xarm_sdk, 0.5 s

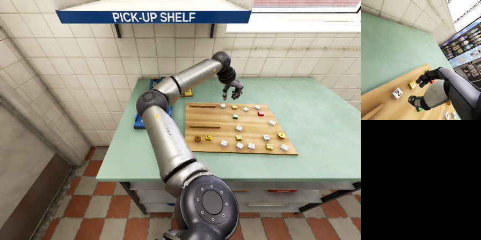R 83 -661 79, 3 2 -100, -79 -61 -3, 31, tips 12 18 105, 19 61 105, 5 61 105, -8 34 55. Base. Head -67 45. Camera 82 -78 463, 28 -65 -70, -92 -39 0
arm.set_servo_cartesian([83.4, -661.0, 79.4, -178.2, -0.2, -52.3])
arm.set_gripper_position(323)
arm.move_thumb(12.3, 17.8, 104.6)
arm.move_index(19.5, 60.9, 104.9)
arm.move_middle(5.1, 61.1, 105.2)
arm.move_ring(-8.4, 33.9, 55.4)
base.move(0.0, 0.0, 0.0)
head.move(-66.9, 44.6)

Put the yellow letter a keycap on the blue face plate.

arm.set_servo_cartesian([47.3, -679.5, 58.7, -180.2, 0.2, -68.2])
arm.set_gripper_position(325)
arm.move_thumb(12.5, 17.6, 104.6)
arm.move_middle(4.8, 61.4, 105.2)
arm.move_ring(-8.4, 34.0, 54.8)
